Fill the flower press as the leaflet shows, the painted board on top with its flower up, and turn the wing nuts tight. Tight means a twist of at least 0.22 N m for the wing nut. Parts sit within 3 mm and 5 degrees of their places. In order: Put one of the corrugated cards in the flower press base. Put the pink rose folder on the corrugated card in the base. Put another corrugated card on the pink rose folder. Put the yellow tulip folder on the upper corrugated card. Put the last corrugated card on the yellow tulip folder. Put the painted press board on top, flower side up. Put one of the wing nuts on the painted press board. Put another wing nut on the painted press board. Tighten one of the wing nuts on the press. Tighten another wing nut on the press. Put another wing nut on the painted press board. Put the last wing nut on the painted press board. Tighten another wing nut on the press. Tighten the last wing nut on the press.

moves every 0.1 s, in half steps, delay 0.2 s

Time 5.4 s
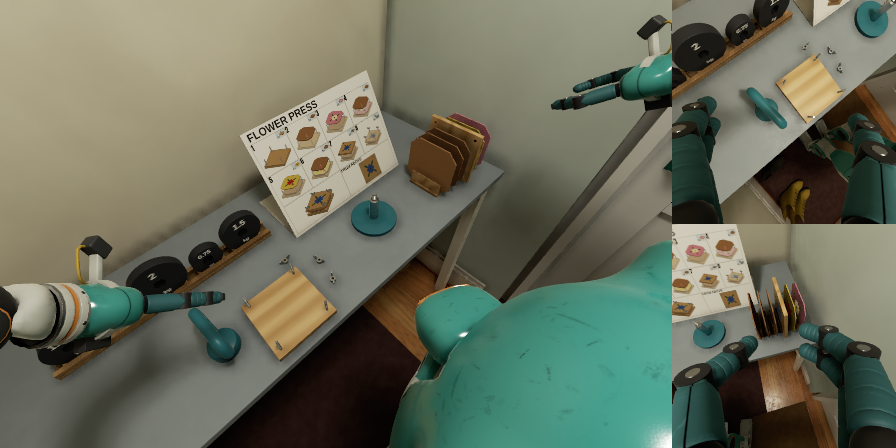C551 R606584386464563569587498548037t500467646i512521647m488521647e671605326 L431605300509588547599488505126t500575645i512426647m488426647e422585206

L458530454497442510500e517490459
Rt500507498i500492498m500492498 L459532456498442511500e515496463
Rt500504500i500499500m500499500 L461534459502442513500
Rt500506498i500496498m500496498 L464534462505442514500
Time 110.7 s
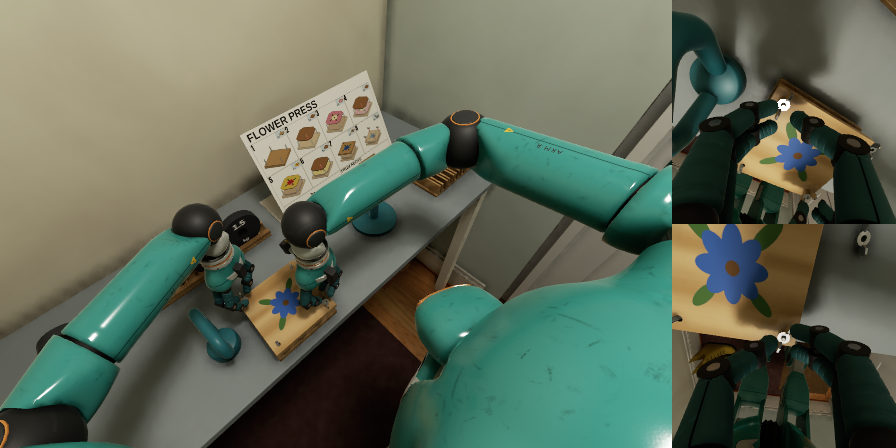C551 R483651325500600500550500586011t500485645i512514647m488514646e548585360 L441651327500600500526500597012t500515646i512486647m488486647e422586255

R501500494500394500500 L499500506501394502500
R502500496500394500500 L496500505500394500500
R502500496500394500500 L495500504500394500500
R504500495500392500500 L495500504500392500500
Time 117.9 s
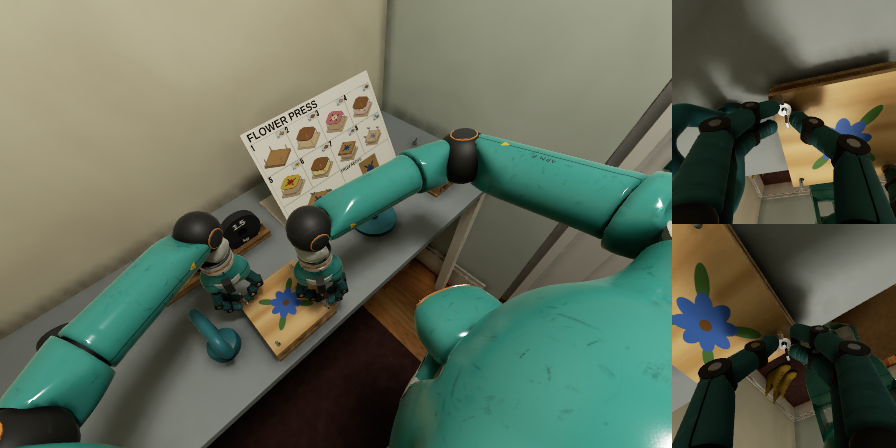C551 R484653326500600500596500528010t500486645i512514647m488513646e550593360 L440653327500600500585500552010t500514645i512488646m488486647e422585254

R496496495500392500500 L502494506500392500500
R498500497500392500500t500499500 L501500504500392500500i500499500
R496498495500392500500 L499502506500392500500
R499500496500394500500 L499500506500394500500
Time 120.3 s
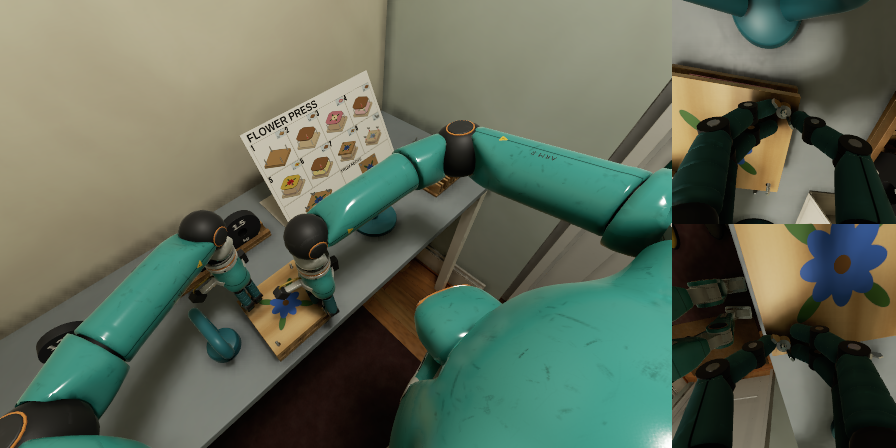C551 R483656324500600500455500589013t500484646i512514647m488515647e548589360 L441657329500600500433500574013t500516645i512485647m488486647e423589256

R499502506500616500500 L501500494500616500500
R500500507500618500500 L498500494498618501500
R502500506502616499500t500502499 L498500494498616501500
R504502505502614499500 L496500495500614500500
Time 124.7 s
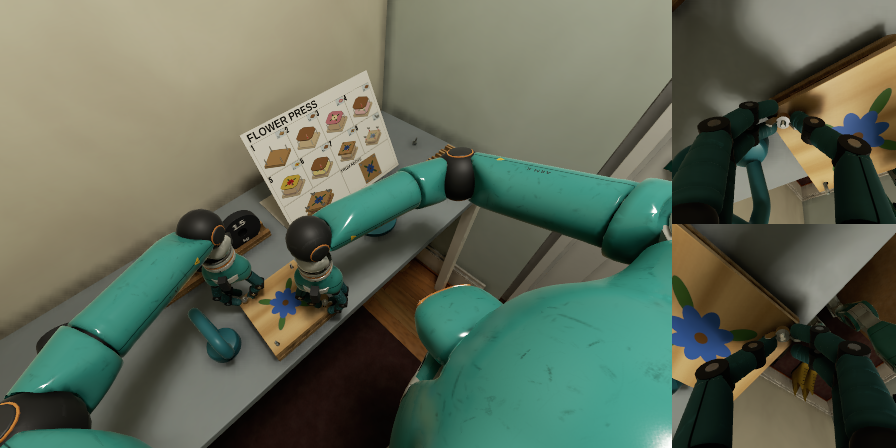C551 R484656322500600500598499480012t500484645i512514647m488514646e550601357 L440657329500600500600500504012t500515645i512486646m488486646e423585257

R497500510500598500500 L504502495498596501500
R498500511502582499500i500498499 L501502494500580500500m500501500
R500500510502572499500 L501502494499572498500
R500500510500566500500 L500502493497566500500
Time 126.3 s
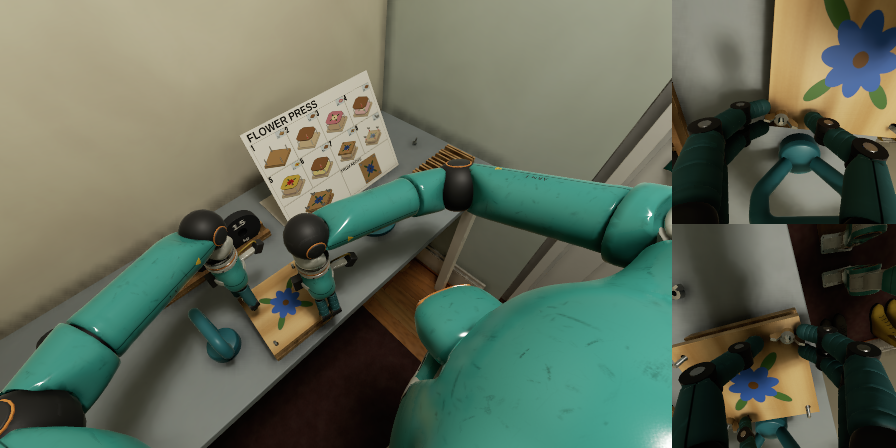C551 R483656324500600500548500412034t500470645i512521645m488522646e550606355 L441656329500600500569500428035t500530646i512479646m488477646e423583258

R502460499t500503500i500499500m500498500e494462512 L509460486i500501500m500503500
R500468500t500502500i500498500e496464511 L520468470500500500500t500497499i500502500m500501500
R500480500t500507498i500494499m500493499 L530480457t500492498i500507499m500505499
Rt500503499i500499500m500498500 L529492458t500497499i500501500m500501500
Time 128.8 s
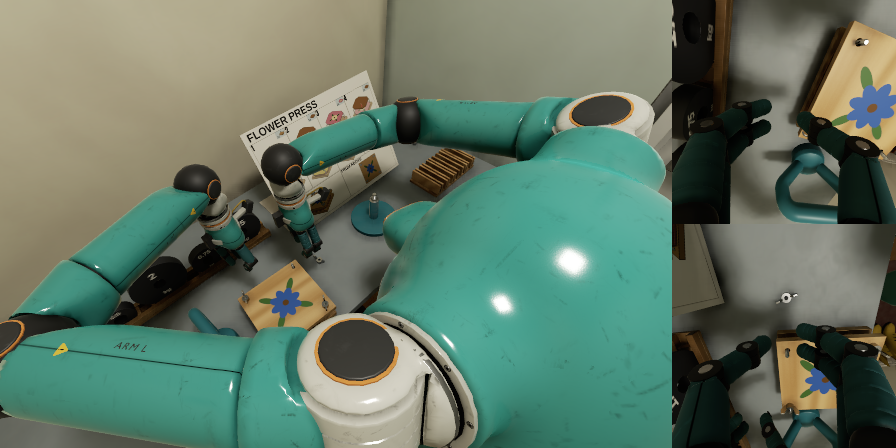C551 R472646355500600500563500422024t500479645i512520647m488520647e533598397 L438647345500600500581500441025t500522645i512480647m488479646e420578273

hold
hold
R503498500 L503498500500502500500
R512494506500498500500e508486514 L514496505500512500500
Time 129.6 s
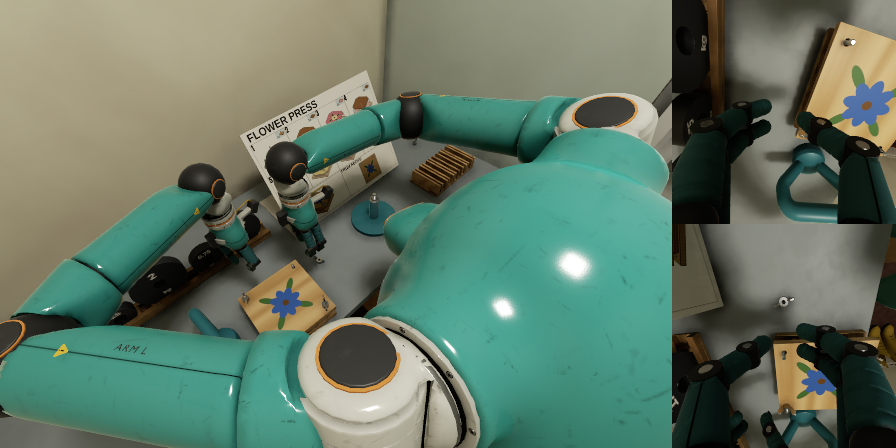C551 R475645356500600500563500423024t500479645i512520647m488520647e535595400 L441646346500600500575500434025t500522645i512480647m488479646e420577274

R588476569499492498500e590462565 L595498536500564500500
R586482573499492498500e598464559 L590518532500562500500
R582486578499494498500 L584536531500560500500
R579492581500494497500 L573554527500554500500
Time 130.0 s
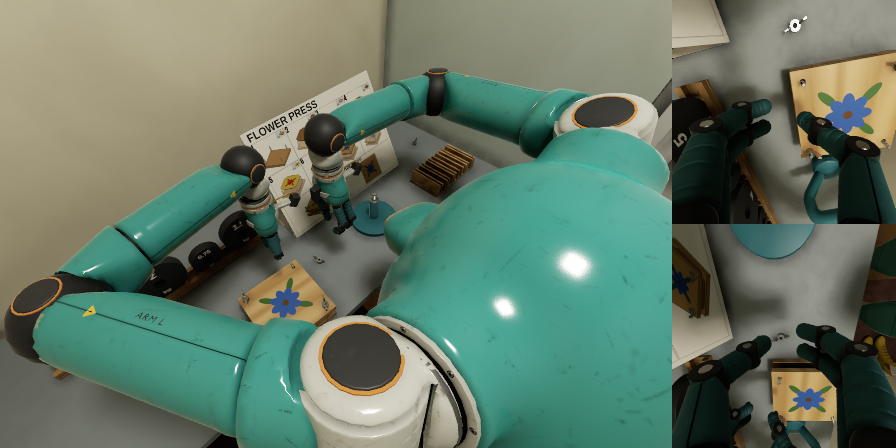C551 R493639368499600500567501426024t500479645i512520647m488520647e551590413 L460644352500600500538500407025t500522645i512480647m488479646e423578287

R578494586502494499500 L563562523500550500500
R574498587500494500500 L542554516500536500500
R572500591499494498500 L524540509502522499500
R570504592500494497500 L510520503502510499500
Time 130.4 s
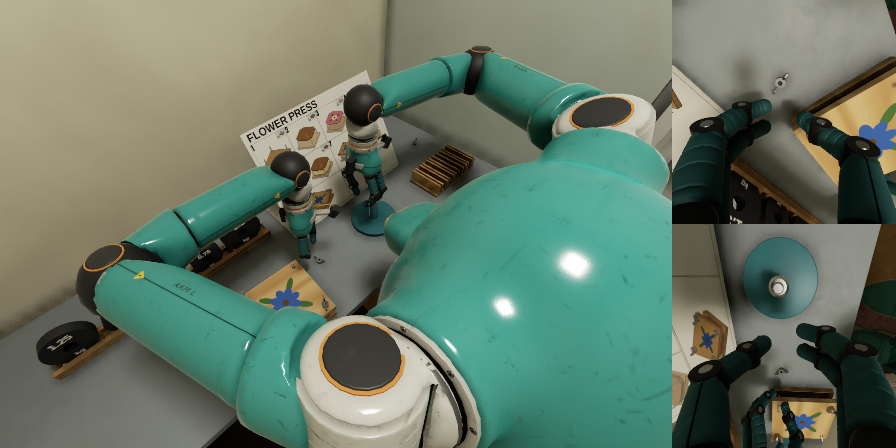C551 R510637385500600500571500429024t500479645i512520647m488520647e575586422 L476654358500600500496500400025t500522645i512480647m488479646e429585301

R567506592502494499500 L503508500
R564510594500494500500 L500500500500500500500
R561514594500494500500
R558516596502494499500
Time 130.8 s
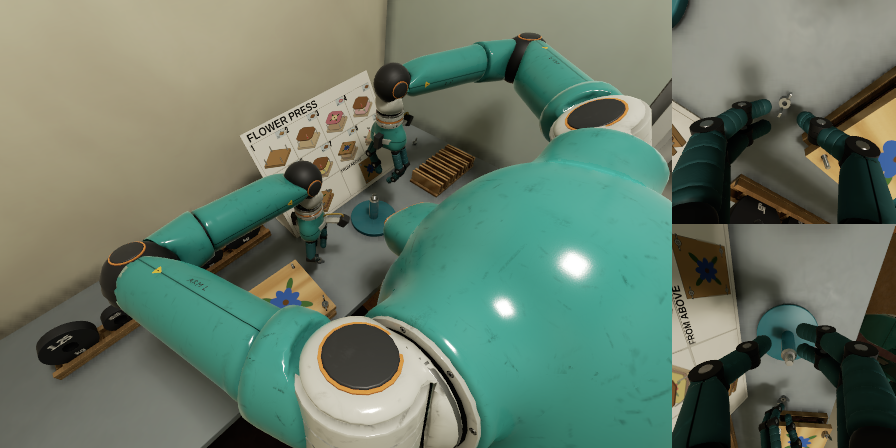C551 R525638405500600500574500433024t500479645i512520647m488520647e598582424 L479659359500600500486500401025t500522645i512480647m488479646e431589303

R557518598502494499500
R554520597500494500500
R552524598500494500500
R549528601502494499500
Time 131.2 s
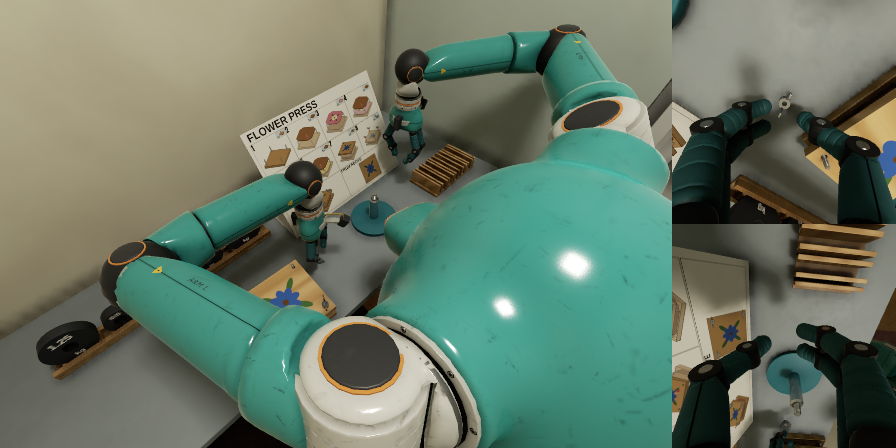C551 R538641426500600500577500436024t500479645i512520647m488520647e613579421 L479659359500600500486500401025t500522645i512480647m488479646e431589303

R545532602502492499500
R540534603500492500500
R536540603501494502500
R530544598503494500500
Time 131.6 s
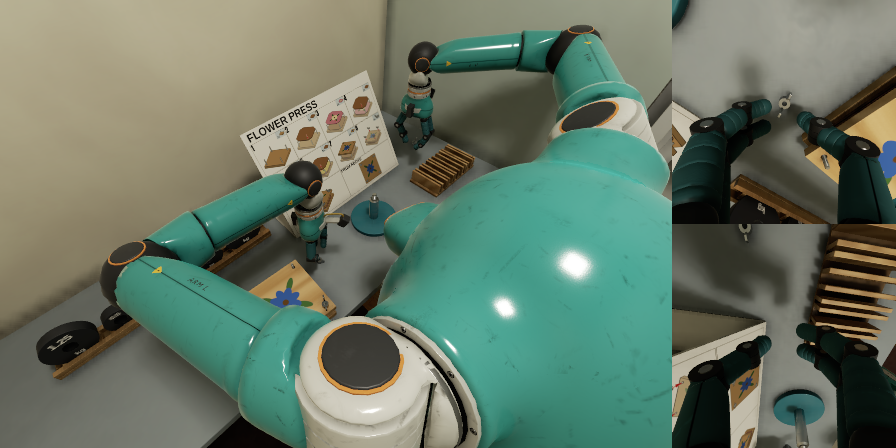C551 R549647448500600500580500440024t500479645i512520647m488520647e617579419 L479659359500600500486500401025t500522645i512480647m488479646e431589303

R525542592502494499500
R515534569502494499500
R507522545
R503512520
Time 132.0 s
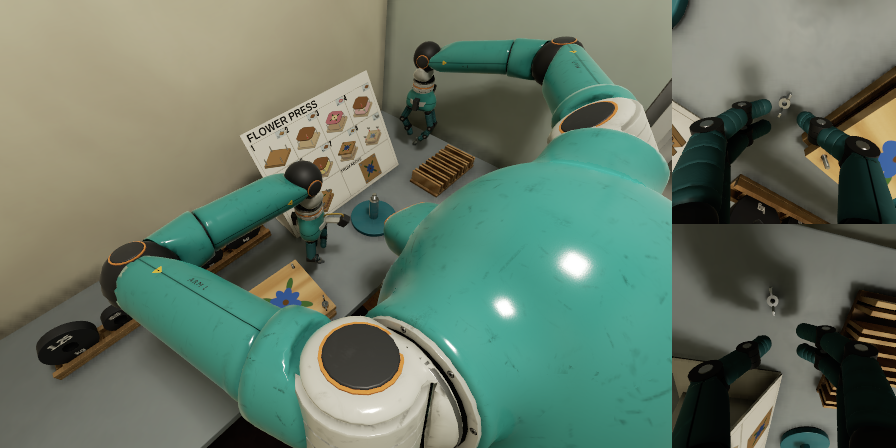C551 R556656469500600499583500444024t500479645i512520647m488520647e612585421 L479659359500600500486500401025t500522645i512480647m488479646e431589303

hold
R500500500
hold
R498502501t500502501i500498500m500498500 L500502500t500497500i500502499m500503500
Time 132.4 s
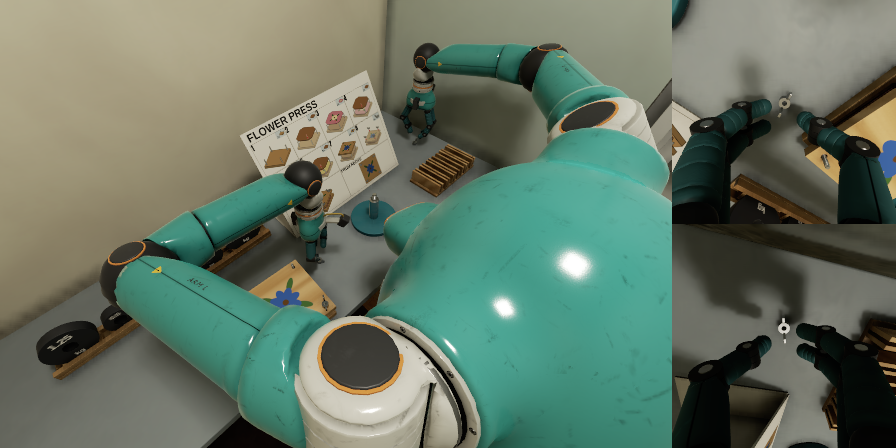C551 R558659475500600500584500445024t500479645i512520647m488520647e608588422 L479659359500600500486500401025t500522645i512480647m488479646e431589303

R498512501t500503499i500497499m500497499 L502514499i500503499m500502500
R498524501500498500500t500502500i500498500m500498500 L502526499t500498500i500502500m500502500
R500536500 L502536499t500498500i500503500m500502500
R500540500500498500500 L502540499t500501500i500499500m500499500
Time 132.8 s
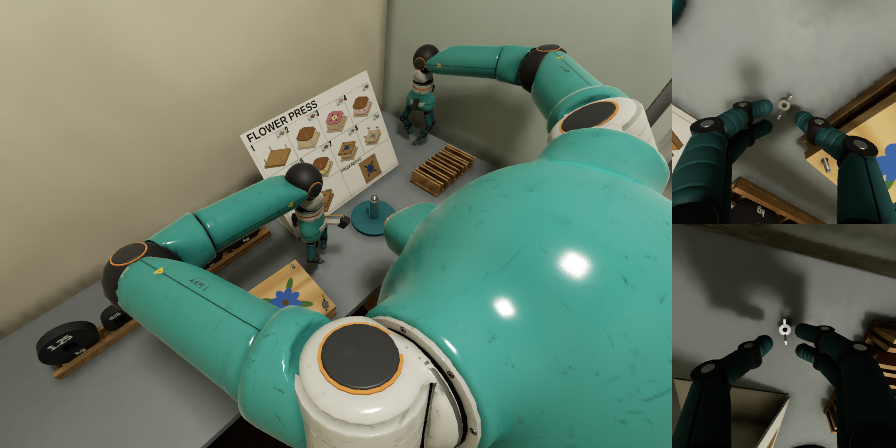C551 R557661475500600500584500445021t500481645i512518646m488519647e608588422 L479661359500600500486500401021t500519645i512481646m488481646e431589303

R500534500 L500534497t500500501i500501500m500501500
R500522500t500504500i500495500m500495500 L500522500t500497500i500504500m500504500
Rt500505500m500494500 L500512500t500495500
R500506500i500494500 Li500505500m500504500
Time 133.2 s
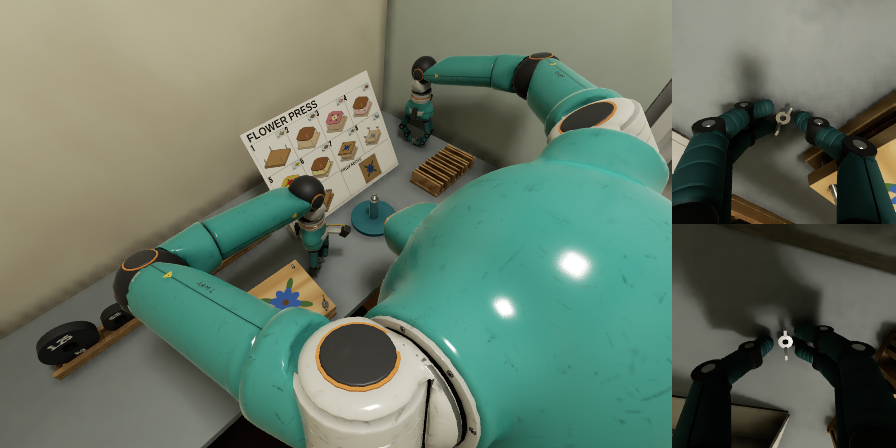C551 R557668476500600500584500446020t500481645i512518647m488518647e606592421 L479669359500600500486500401020t500519646i512482646m488482646e432594303

Rt500505500i500494500m500494500 Lt500495500i500505500m500505500
Rt500505500i500494500m500494500 Lt500495500i500505500
Rt500505500i500494500m500494500 Lt500495500i500505500m500505500
Rt500499500i500494500m500494500 Lt500495500i500505500m500505500
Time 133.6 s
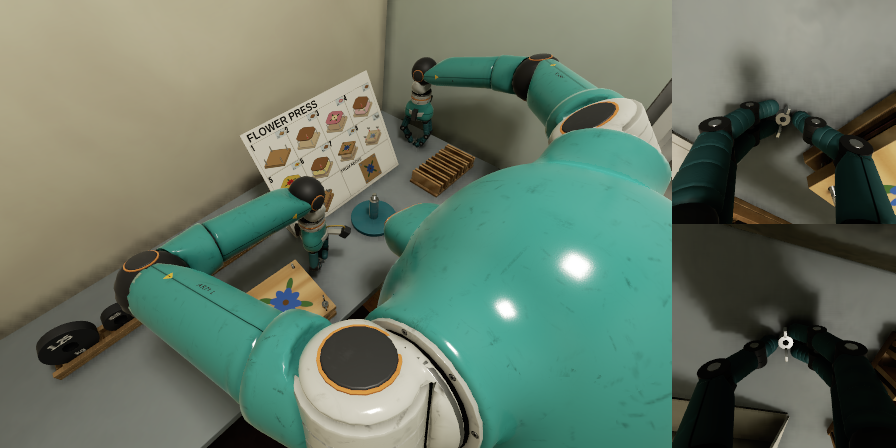C551 R557668475500600500584500446009t500486645i512512647m488513647e606592421 L479669358500600500486500401012t500517646i512488647m488487646e432594303

Rt500502499i500498499m500498499 Lt500494500i500505500m500505500
Rt500504498i500497498m500497498 Lt500499500i500505500m500500499
Rt500506498i500498498 Lt500495498i500501499m500502499
Rm500497499
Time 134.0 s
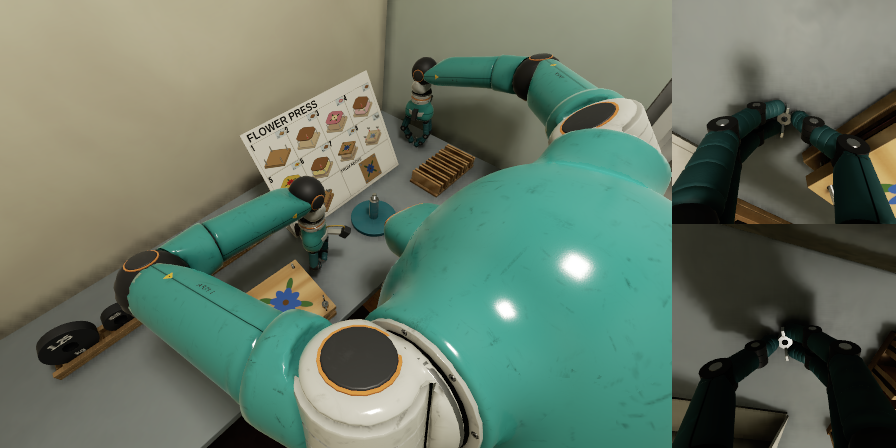C551 R558668475500600500584500446006t500486646i512509647m488511647e606592421 L479668358500600499486499401007t500515646i512493647m488490647e432594303

Ri500497499 Lt500494498i500500499m500504499
hold
hold
R500498500 L500500503m500503499
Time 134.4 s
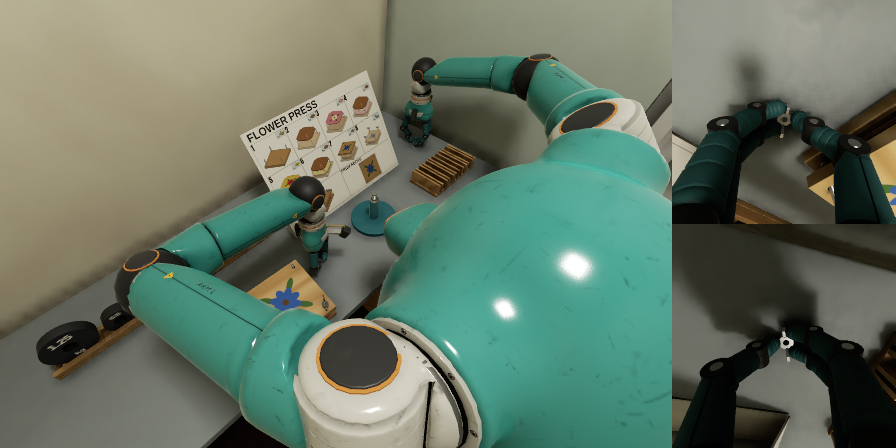C551 R557668475500600500584500446005t500488645i512509647m488512647e606592421 L479669358500600499486499401006t500515646i512493646m488490647e432594304

R500488497 L500490503
R498470487500498500500 L498472501502490499500
R493454470500492500500m500496499 L498456497500476500500
R485454444500486500500 L494450495500454500500
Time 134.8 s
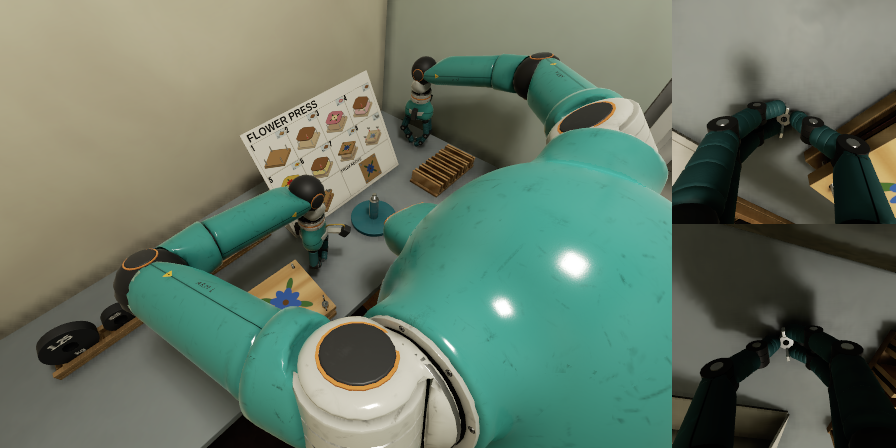C551 R557667475500600500584500446005t500488645i512509647m488512647e606592421 L479667359500600500487500401005t500514646i512493646m488490647e432594304

R474458419498482501500 L490450493500432500500
R465460404498478501500 L486450491500418500500
R457462397500476500500 L484454489500414500500
R448464399499476498500 L482458489500412500500
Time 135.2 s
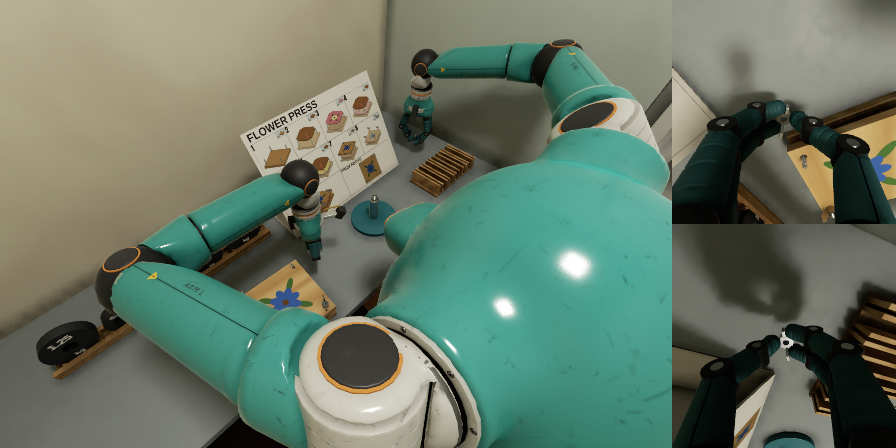C551 R553657461500600501590500456005t500488645i512509647m488511647e613586420 L478656358500600500526500404005t500514646i512493646m488490647e430589301

R441468399497478500500 L483460488500410500500
R435472404498478501500 L480464487500410500500
R433474408498478501500 L480468487500410500500
R428476412497480500500 L483474488500410500500
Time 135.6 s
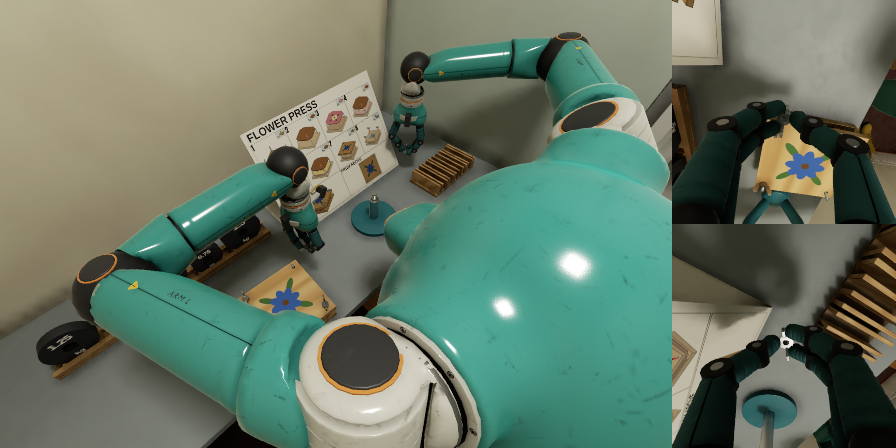C551 R541649439500600501596500472005t500488645i512509647m488511647e614582420 L474647355500600500580500440005t500514646i512493646m488490647e427585297

R425478414499480498500 L483478488500410500500
R417480415500478500500 L482480489500410500500
R413480418498478501500 L482482489500412500500e492486483
R407482420497476500500 L484486489500412500500e492488483
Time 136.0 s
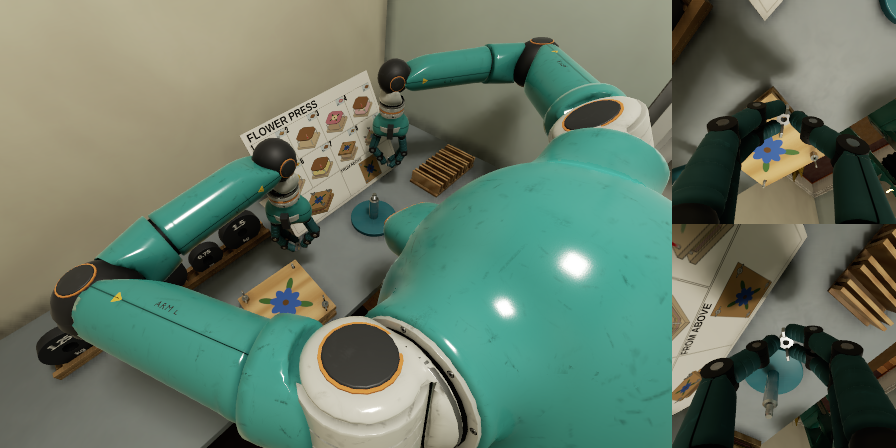C551 R526644420500600501599500488005t500488645i512509647m488511647e602585423 L470641353500600500600500503005t500514646i512493646m488490647e425583293

R406484426499476498500 L488490491500420500500e495494486
R402486434500476500500 L491496494500440500500e497498490
R400488441500476503500 L495498496500460500500m500505498
R398490449498474501500 L496500498500478500500
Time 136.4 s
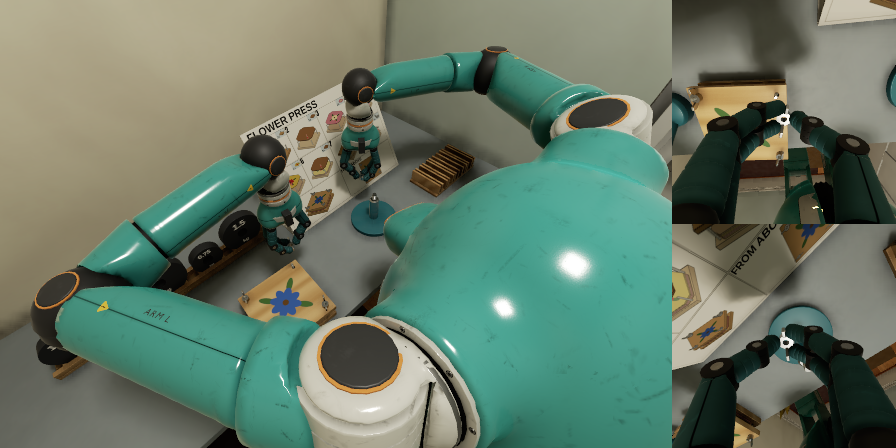C551 R505640404500600500600500506005t500488645i512509647m488511647e580587423 L467638351500600500580500560005t500514646i512493646m488490647e424581290

R403492461500476500500
R422496474501480502500 L500500500
R449498486501486502500
R476498495
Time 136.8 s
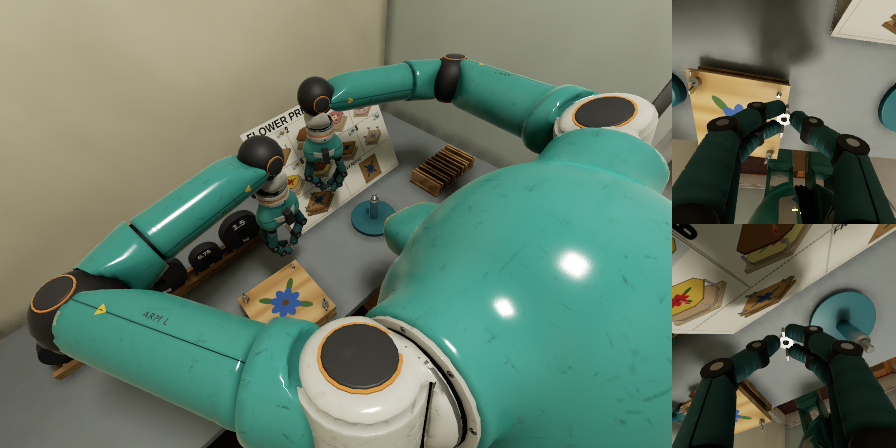C551 R484638394500600500597500524005t500488645i512509647m488511647e557587417 L466638350500600500571500570005t500514646i512493646m488490647e423581289

hold
hold
hold
B497502504
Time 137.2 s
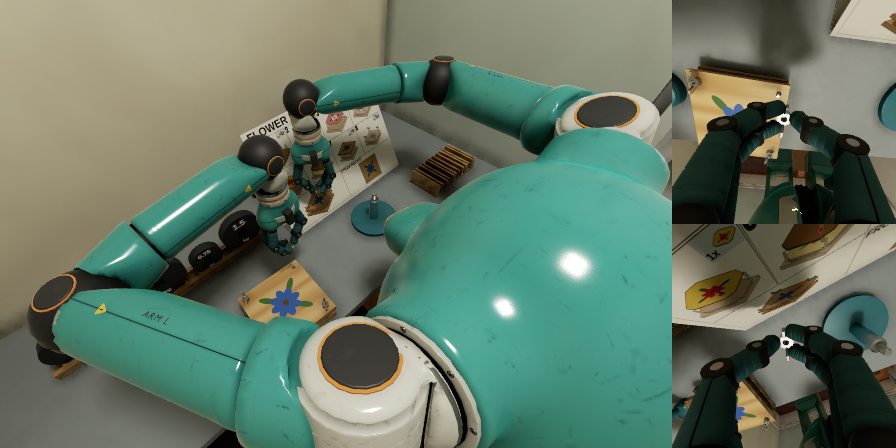C551 R479638393500600500596500528005t500488645i512509647m488511647e551586414 L466638350500600500571500570005t500514646i512493646m488490647e423581289

B490508514
B481517528
B473524540
B467527547
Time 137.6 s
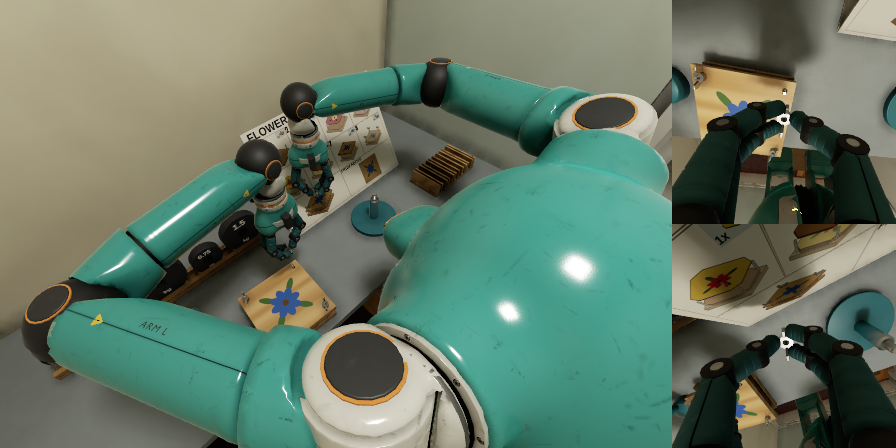C551 R477638388500600500595500530005t500488645i512509647m488511647e549586412 L465638346500600500569500572005t500514646i512493646m488490647e424581284

B467527548
B470524543
R501502504 B477519533
Ri500498500m500495498 B487511520
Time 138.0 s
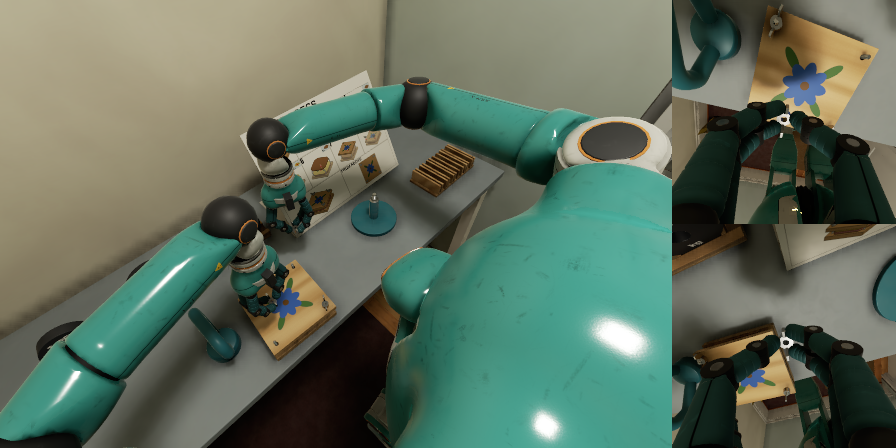C551 R466637358500600500590500543005t500488645i512509647m488511647e535586394 L460638314500600500559500581005t500514646i512493646m488490647e427581251

hold
hold
hold
hold
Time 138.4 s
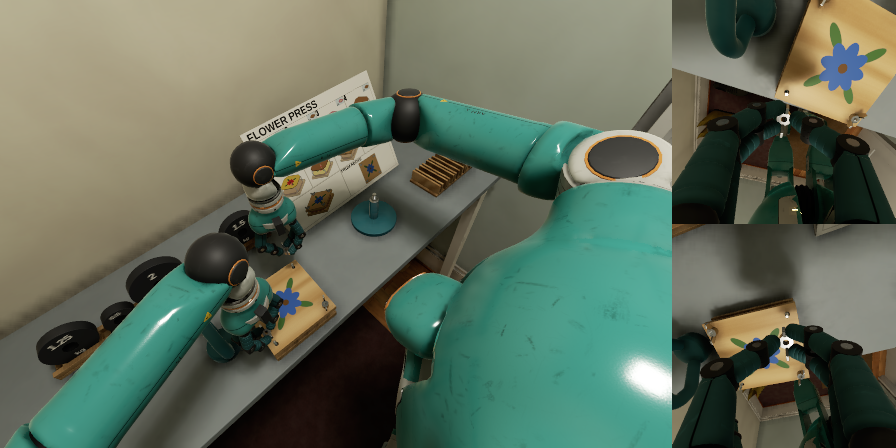C551 R463638347500600501588500548005t500488645i512510647m488511647e529586383 L460638303500600500555500584005t500514646i512493646m488490647e431581234

hold
hold
hold
hold
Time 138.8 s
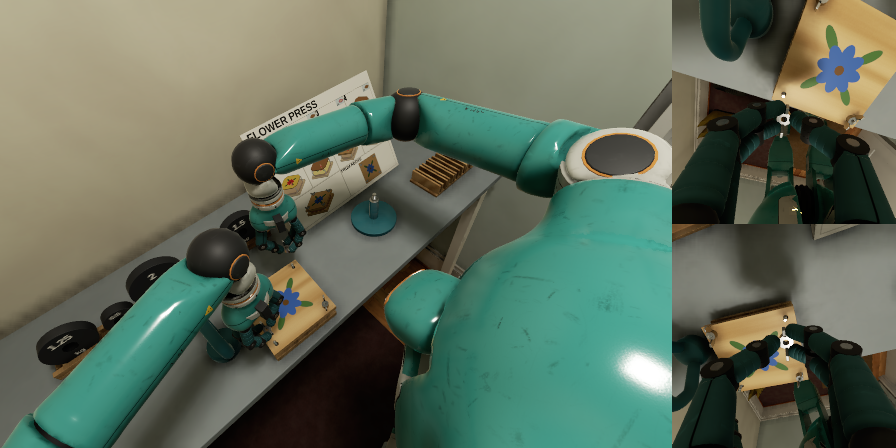C551 R464638348500600500588500548005t500488645i512509647m488511647e529586384 L460638304500600500555500584005t500514646i512493646m488490647e431581235

hold
hold
R500512500 L500512500
R500526500 L500526500
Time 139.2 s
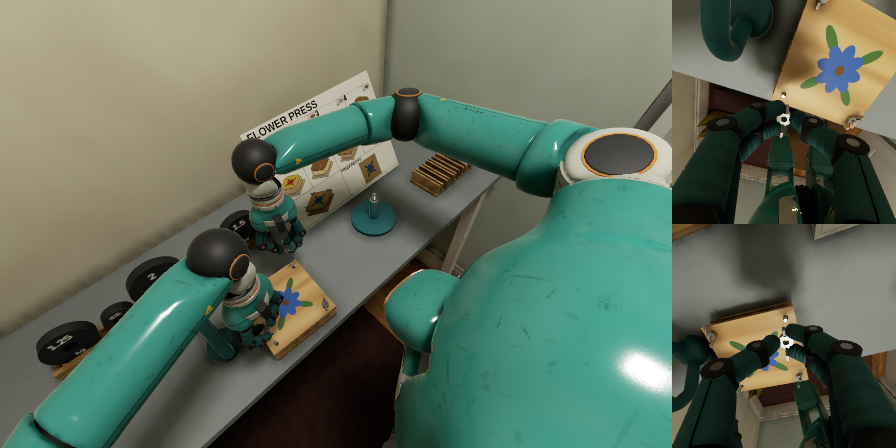C551 R463638348500600500588500548005t500488645i512509647m488511647e529586384 L460638304500600500555500584005t500514646i512493646m488490647e431581235

R500542500 L499540498
R500548500t500504499i500497499 L499548498
R500544500 L499546498
R502538499 L500538500
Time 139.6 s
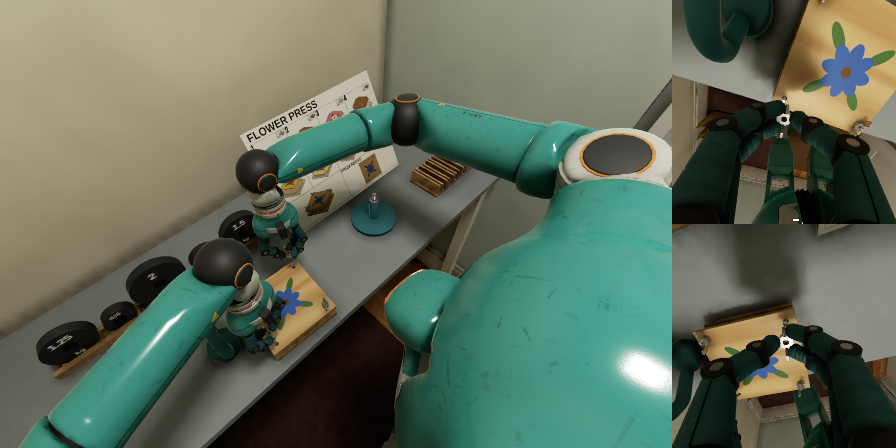C551 R463644348500600500588500547005t500488646i512509647m488511647e529589384 L460644304500600500555500584005t500514646i512493646m488490647e431584234

R500528500 L500528500
R500520500 L500522500
R500518500 L500518500
R500518500 L500516500
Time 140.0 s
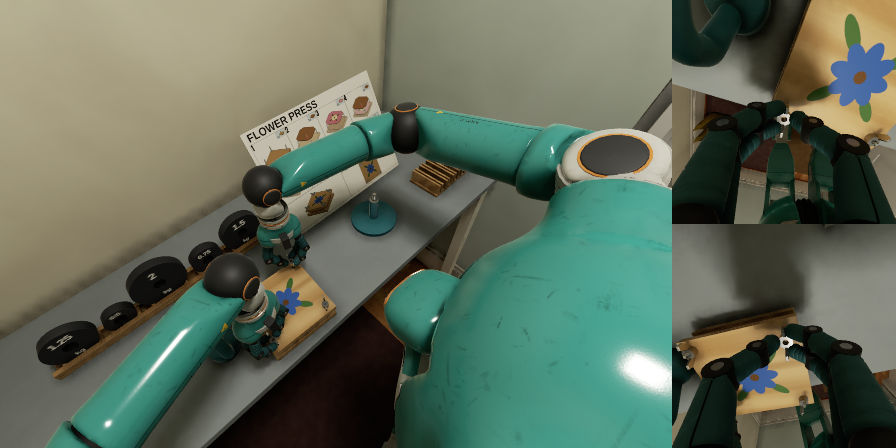C551 R463652348500600500588500548005t500487646i512509647m488511647e530593383 L460652304500600500555500584005t500514646i512493646m488490647e432589234

R500514500 L500514500
R500510500 L500510500
hold
hold
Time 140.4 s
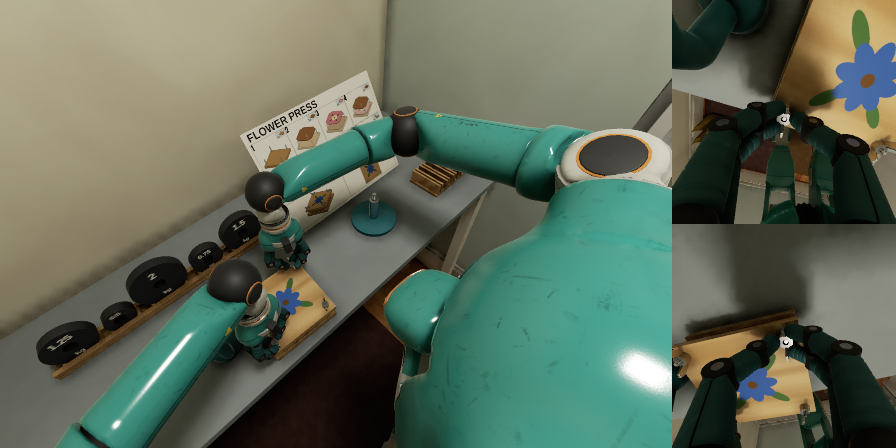C551 R463655348500600500588500548005t500487646i512509647m488511647e530595383 L459655304500600500555500584005t500514646i512493646m488490647e432590234

hold
Rt500503499m500497499 Lt500497499m500504499
Rt500501500i500499500m500499500 Lt500499500i500501500m500501500
Rt500499500i500501500m500501500 Lt500501500i500499500m500499500
Rt500498500i500502500m500502500 Lt500502500i500498500m500498500
Rt500496500i500504500m500504500 Lt500503500i500496500m500496500
Rt500496500i500504500m500504500 Lt500503500
Ri500504500m500503500
Rt500499500i500504500m500501500 L500500500t500499500i500495501m500498500
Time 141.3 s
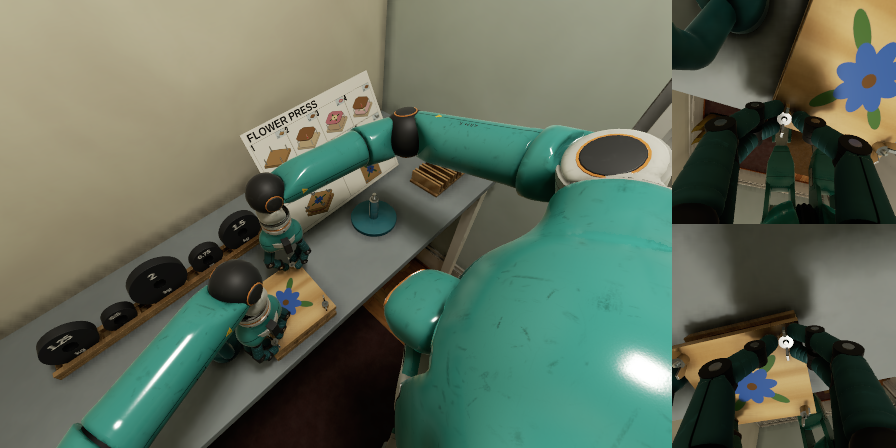C551 R463655348500600500588500548011t500485646i512512647m488514647e530595383 L460656304500600500555500584010t500517646i512491646m488488647e432591234

Rt500502499i500501499m500499499 L500500500500506500500t500497499i500497500m500500499
L504500495500542500500
R500500500500508500500 L506500491500578500500i500499500
R502500506500546500500 L504500492500596500500
